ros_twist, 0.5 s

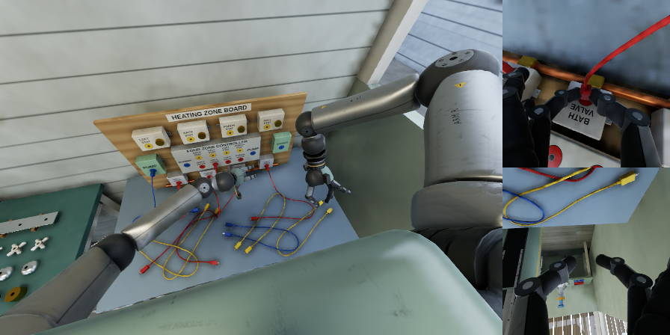R 329 -347 187, -57 -14 -81, 12 -99 8, 25, tips 0 -22 145, 23 102 129, 0 20 146, -23 100 131. L 596 -73 76, 57 -31 -76, 12 95 -29, 6, tips 0 12 143, 23 -78 145, 0 -12 146, -23 -78 145. Base. Camera 127 -20 774, 58 -14 -80, -24 -97 0

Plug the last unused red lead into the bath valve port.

right_twist: {linear: {x: -0.001, y: 0.000, z: 0.000}, angular: {x: 0.00, y: 0.00, z: 0.00}}
right_gripper: {position: 0.025}
right_thumb: {thumb_x: 0.000, thumb_y: 0.000, thumb_z: 0.000}
right_index: {index_x: 0.000, index_y: 0.000, index_z: 0.000}
right_middle: {middle_x: 0.000, middle_y: 0.000, middle_z: 0.000}
right_ring: {ring_x: 0.000, ring_y: 0.000, ring_z: 0.000}
left_twist: {linear: {x: 0.025, y: 0.000, z: -0.002}, angular: {x: 0.00, y: -0.01, z: 0.00}}
left_gripper: {position: 0.000}
left_thumb: {thumb_x: 0.000, thumb_y: 0.000, thumb_z: 0.000}
left_index: {index_x: 0.000, index_y: 0.000, index_z: 0.000}
left_middle: {middle_x: 0.000, middle_y: 0.000, middle_z: 0.000}
left_ring: {ring_x: 0.000, ring_y: 0.000, ring_z: 0.000}
cmd_vel: {linear: {x: 0.000, y: 0.000}, angular: {z: 0.000}}
